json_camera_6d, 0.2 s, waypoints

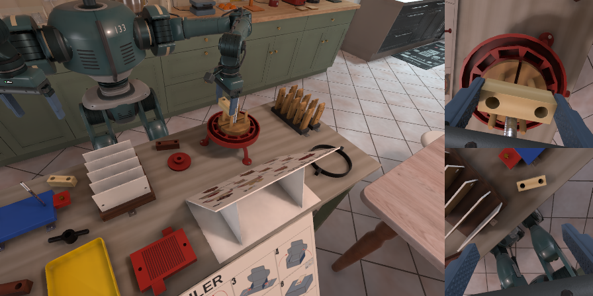R -496 -96 601, -6 69 72, -100 -4 -4, 98. L 11 -154 795, -7 70 71, -51 -64 57, 79. Base. Camera 677, 6 -70 -71
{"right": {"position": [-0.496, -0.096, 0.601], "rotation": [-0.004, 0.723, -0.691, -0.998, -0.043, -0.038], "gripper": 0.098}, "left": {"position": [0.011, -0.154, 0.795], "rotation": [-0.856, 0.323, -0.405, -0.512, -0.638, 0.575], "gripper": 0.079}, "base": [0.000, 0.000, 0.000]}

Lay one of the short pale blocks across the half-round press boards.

{"right": {"position": [-0.496, -0.096, 0.601], "rotation": [-0.004, 0.723, -0.691, -0.998, -0.043, -0.038], "gripper": 0.098}, "left": {"position": [0.017, -0.134, 0.823], "rotation": [-0.856, 0.322, -0.404, -0.512, -0.638, 0.575], "gripper": 0.069}, "base": [-0.001, 0.000, 0.000]}
